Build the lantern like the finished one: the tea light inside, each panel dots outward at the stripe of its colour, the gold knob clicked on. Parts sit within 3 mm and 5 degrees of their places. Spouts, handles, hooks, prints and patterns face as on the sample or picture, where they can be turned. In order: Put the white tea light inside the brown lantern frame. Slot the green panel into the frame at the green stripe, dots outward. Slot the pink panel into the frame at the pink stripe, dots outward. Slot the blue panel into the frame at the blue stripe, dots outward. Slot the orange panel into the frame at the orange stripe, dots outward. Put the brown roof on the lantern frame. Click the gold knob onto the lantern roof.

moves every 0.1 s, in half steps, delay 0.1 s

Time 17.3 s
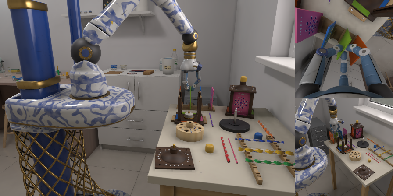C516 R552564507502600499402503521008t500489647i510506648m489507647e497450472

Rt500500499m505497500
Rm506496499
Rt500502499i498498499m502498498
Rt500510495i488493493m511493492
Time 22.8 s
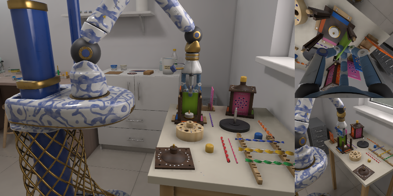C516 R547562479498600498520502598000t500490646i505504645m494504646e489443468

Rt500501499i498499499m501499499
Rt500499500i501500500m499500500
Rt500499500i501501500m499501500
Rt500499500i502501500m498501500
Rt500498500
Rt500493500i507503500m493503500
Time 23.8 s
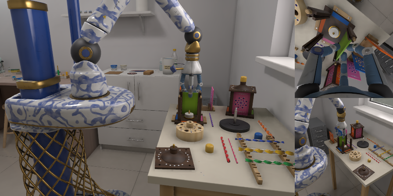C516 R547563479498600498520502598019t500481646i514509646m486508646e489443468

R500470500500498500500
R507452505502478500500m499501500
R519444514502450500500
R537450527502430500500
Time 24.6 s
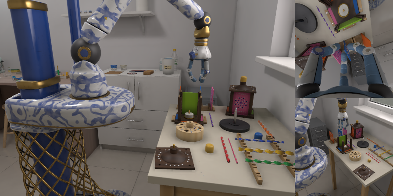C516 R559548487498600500459499591022t500481647i516509647m484510646e491444466

R570500550504414501500
R564514548502420500500
R556524539502426500500
R539528528502442500500
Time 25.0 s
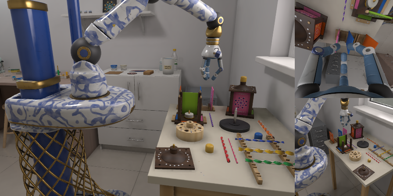C516 R573548497496600501414496551022t500481647i516509647m484510646e504456467

R519528514502460500500
R506520507502480500500
hold
hold
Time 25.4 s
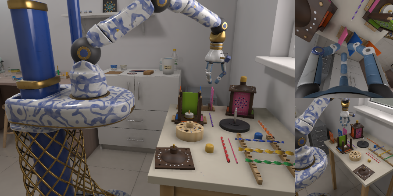C516 R578553501495600501402494521022t500481647i516509647m484510646e510465468

hold
R500498498500500500500
hold
R502510502500500502500
R505524503501500504500
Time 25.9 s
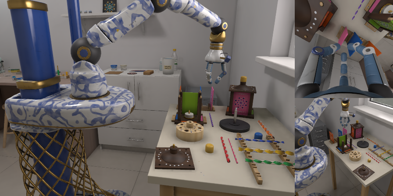C516 R578554501495600502402494521022t500481647i516509647m484510646e510465468

R505534505501500504500
R503538503t500502499i499500500m500499500
R498534502t500506499i496498500m504498500
R498526500e499504506
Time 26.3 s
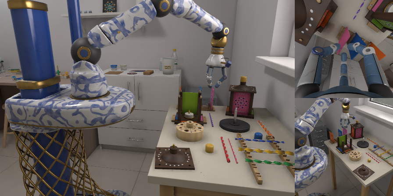C516 R579560502492600502403492521022t500481647i516510647m484510646e513469469

R500514500t500504500i496497500m504498500
Rt500504500i496497500m504497500
R500500498t500504500i496497500m504497500
Rt500504500i495497500m504497500
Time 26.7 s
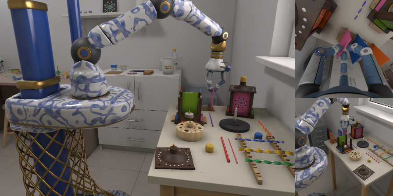C516 R579564502492600502403492521011t500487646i512507647m488507647e514470470

Rt500499500i499500500m505497500
Rm505497500
Rm506496499
Rt500507497i492495496m507495495
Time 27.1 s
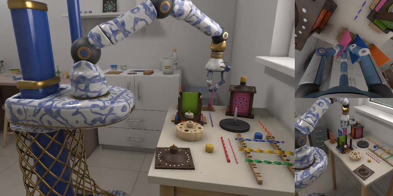C516 R579564502493600502403492521007t500487647i510506647m492505648e514470470

Rt500515493i482489489m516490488
R500486500t500522488i475485481m523486480
R502468500t500521488i476486481m524486480
R499454496502516500500
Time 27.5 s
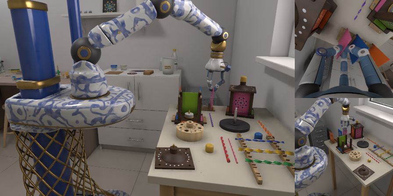C516 R579563502492600502403492521001t500489646i506504646m495504646e513470470

R498448492502536500500m523485480
R493446485500558500500
R487448480500576500500t500520488
R482452473500586498500
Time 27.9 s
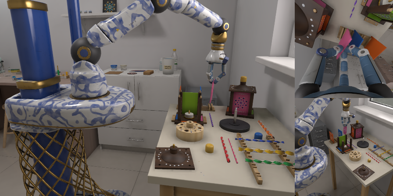C516 R579552500494600504410493543000t500490646i506504645m495504646e510464468

R479456468498588500500
R476458466498586500500
R476460466498586500500
R476460464498588500500
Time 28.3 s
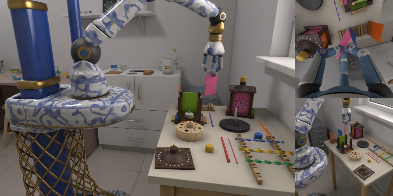C516 R575543494498600505453494588000t500490646i506504645m495504646e501453467

R473462463498588502500
R473466463498588502500
R473468461498588502500
R473468459498586502500e460474507
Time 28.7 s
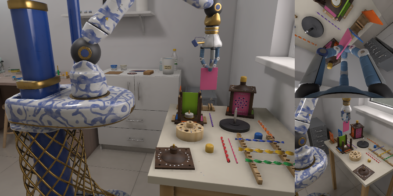C516 R570536487501600504507496600000t500490646i506504645m495504646e493445467

R471470459498586502500
R471474459498588502500
R470478457499588504500
R469484453501588504500
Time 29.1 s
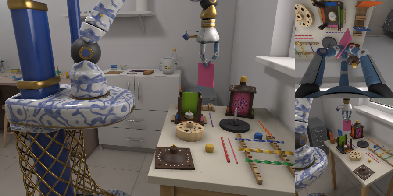C516 R564529479502600502565497576000t500490646i506504645m495504646e484440467

R469492453501586504500
R473506459499584504500
R479522468499580504500
R486528481500564502500
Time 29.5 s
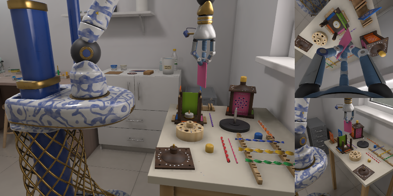C516 R557527468500600500599500515000t500490646i506504645m495504646e479437466

R494524489500544502500
R497514497500526502500
R500506500500510500500
hold
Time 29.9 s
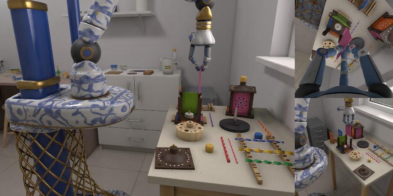C516 R555532465499600500598501479000t500490646i506504645m495504646e480437467

hold
R502500500
R503504497t500519488m524485479
R503508497
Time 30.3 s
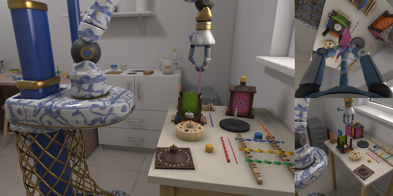C516 R555532465499600500598501479000t500490646i506504645m495504646e480437467

R503510497
R502510500
R502510500
R500510500
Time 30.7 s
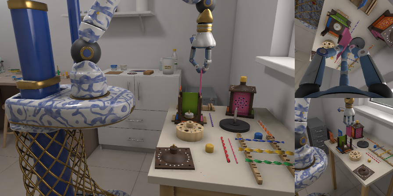C516 R556534465499600500598501479000t500490646i506504645m495504646e481438467

R500510500
R500508500
R500506500
R500504500
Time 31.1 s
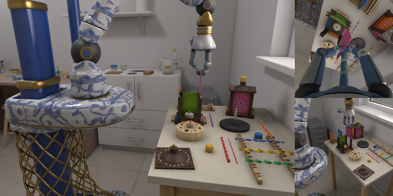C516 R556537465499600500598501479000t500490646i506504645m495504646e482439467

hold
hold
R500502498
R500518498
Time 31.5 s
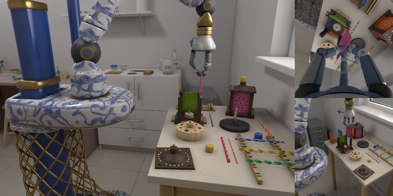C516 R556537465499600500598501479000t500490646i506504645m495504646e482439467

R500536500
R500554502
R500568500498498500500
R502572500
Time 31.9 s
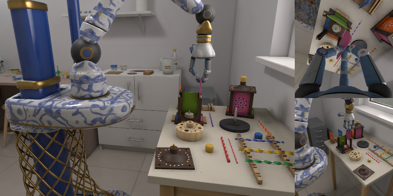C516 R556546465499600500598501479000t500490646i506504645m495504646e485440468

R502568500500500500500e532524514
R500550500t500519489m523485480
R500534500
R500524500
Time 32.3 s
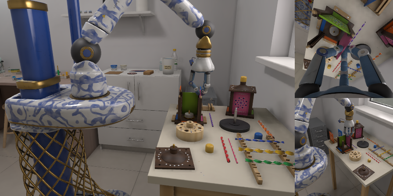C516 R556559465499600500598501479000t500490646i506504645m495504646e491445470

R500518500
R500510500
hold
hold
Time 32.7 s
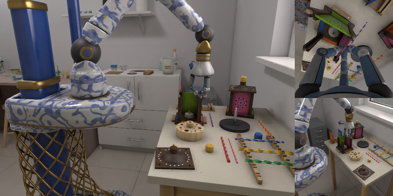C516 R556562465499600500598501479000t500490646i506504645m495504646e493447470

R500502500t500510495i487492492m513492491
Rt500500499i499500500m501500500
Rt500499500i501500500m499500500
Rt500499500i501501500m499501500
Rt500499499i502501499m499501499
R500502500t500498499m498501499
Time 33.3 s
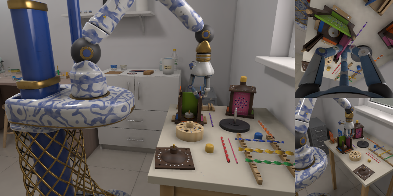C516 R556562465499600500598501479004t500488646i507505646m494505646e493447470

Rt500493500i506503500m492504500
Rt500492501i507503501m491504501
Rt500496501m493503501
R500496500i504502501m496501501
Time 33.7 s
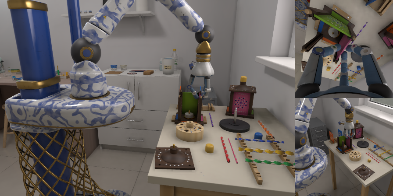C516 R556562465499600500598501479016t500482646i512508646m488508646e493447470

R500482500
R500462502
R503438516i501500500
R508424537
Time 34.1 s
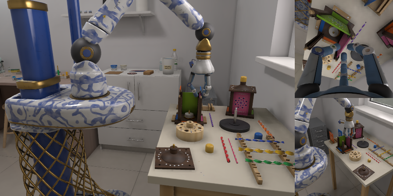C516 R556559465499600500598501479021t500481647i516510647m484509647e491445470

R517432570500500502500
R524454599
R530482616502502502500
R530504618
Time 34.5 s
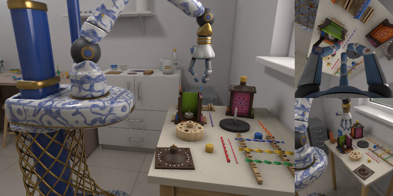C516 R560545479499600500598501479022t500481647i516509647m484509647e488444474

R527524607
R523536587502500500500
R514540556
R506534529502500500500
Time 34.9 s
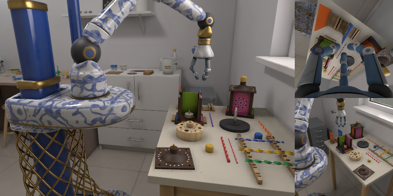C516 R565548499498600500598502478022t500481647i516509647m484509647e494451483

R502520510
hold
hold
hold
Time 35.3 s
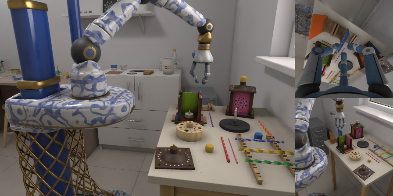C516 R566554505498600501598502478022t500481647i516509647m484509647e496454486

hold
hold
R502514498497500495500
R501528496496500491500
R499536496496500493500
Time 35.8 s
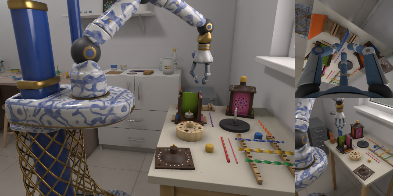C516 R566554505498600501598502478022t500481647i516509647m484509647e496454486

R500538498t500503500i498499500m503498500
R502532500t500505500i496498500m505497500
R502522500t500505500
R500512500t500505500i496497500m505497500
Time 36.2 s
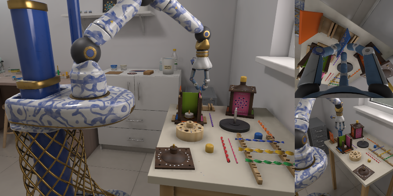C516 R567562504502600499598497478017t500483647i515509647m486508647e497456487

Rt500505500i496497500m505497500
Rt500505500i496497500m505497500
Rt500500499i495497500m506497499
Rt500504498i495497498m506496497
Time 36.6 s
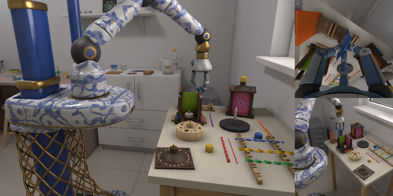C516 R567564504503600499598497478007t500488647i511506647m491506648e497457488

Rt500513493i486492490m515490489
Rt500521488i479488483m521486482
Rt500522486i478486481m523485480
R500496500i479486483m522485481
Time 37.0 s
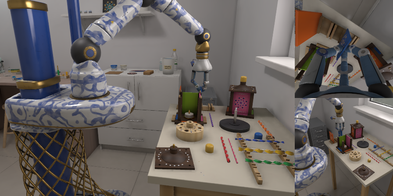C516 R567564504503600499598497478000t500490646i507504645m495504646e497457488

R500480500t500521487m521485482
R498460498t500520488i480486484m521484482
R495436497e477474497
R490416492500500502500
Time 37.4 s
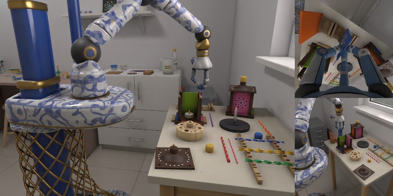C516 R567561504503600499598497478000t500490646i506504645m495504646e496455487

R474402477
R460398456
R443406437498500502500
R432424425499502504500i481485484m520483482
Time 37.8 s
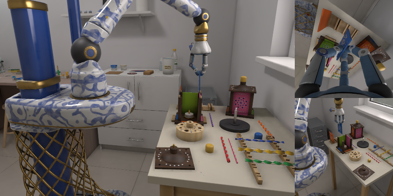C516 R562541499502600499598497478000t500490646i506504645m495504646e487445482

R424446414
R418464407
R421488411499500504500
R432508421
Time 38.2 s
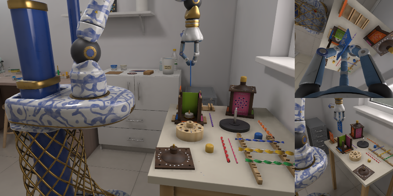C516 R549529485502600499597498478000t500490646i506504645m495504645e470434470

R456524446
R475528471t500521487m519482482
R490520490
hold
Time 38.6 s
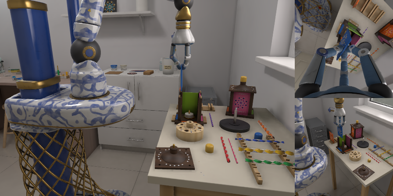C516 R536531470500600499597500478000t500490646i506504645m495504645e463431464

hold
R500500500500500502500i482485484
hold
hold
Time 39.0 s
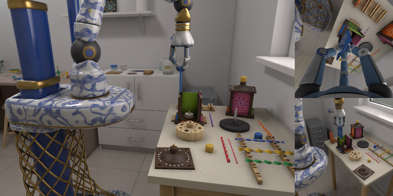C516 R536532470499600499597501478000t500490646i506504645m495504645e464431465

hold
R502502498
R503508495i483485485m518482483
R503510493498500502500
R501510496
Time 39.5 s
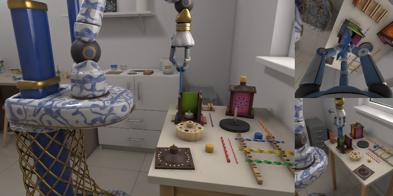C516 R536533470499600499597501478000t500490646i506504645m495504645e465431465

R500510500
R500512500
R500510500
R500508500
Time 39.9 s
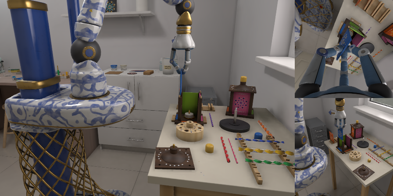C516 R536536469498600499597502478000t500490646i506504645m495504646e466432466

R500508500t500522487i484484486m517481484
R500506500
hold
R500500500
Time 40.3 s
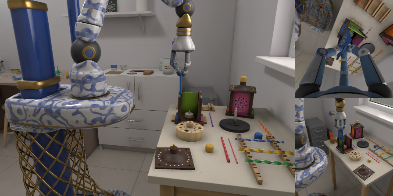C516 R536537469498600499597502478000t500490646i506504645m495504646e467432466

hold
hold
R500518500
R500536500
R502556500
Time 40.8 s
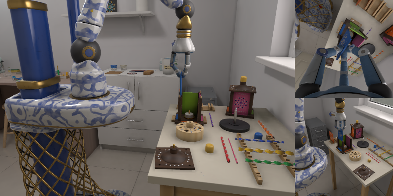C516 R536540469498600499597502478000t500490646i506503645m495503646e468432466

R500568500
R500572500t500523486i485485487m516481484
R500568500
R500552500502500500500
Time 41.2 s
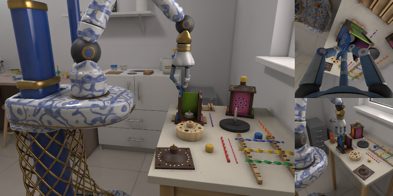C516 R536552469497600499597502478000t500490646i507503645m495503646e475436469

R500534500
R500524500e513510512
R502518500
R502510502t500523485i486485487m515480484
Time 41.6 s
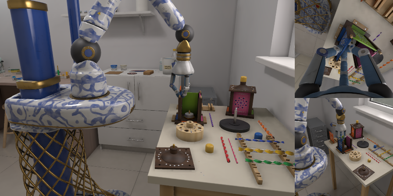C516 R536562469497600499597502478000t500490646i507503645m495503646e481439471

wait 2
R500500500t500518489i488490491m514488489
R500502500t500506497i496496498m504495497
Rt500499500i501500500m499500500
Rt500499500i501500500m499500500
Rt500499500i502501500m498501500
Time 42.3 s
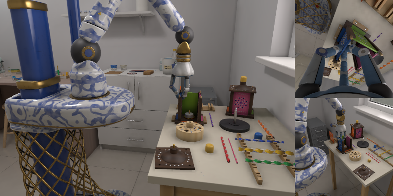C516 R536562469498600499597502478004t500487647i508504645m494504646e482439472

Rt500498500i502501500
Rt500495500i505503500m493503500
Rt500493499i507504500m490505500
Rt500496500i506503501m492504501
Rt500501500i503502501m496502501
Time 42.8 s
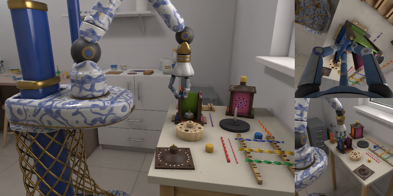C516 R536563469498600499597502478017t500481646i513507645m487508646e482439472

R500486500t500501500i502502501m498501500
R500466500
R501440512t500499500
R503418534500502500500m499500500
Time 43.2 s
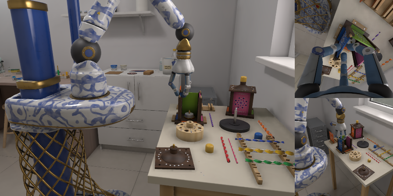C516 R536560469498600499597502478020t500482646i515509646m484509646e480438471

R506418566i501500500
R511432596502502498500
R513462618502502498500
R514488628502504500500
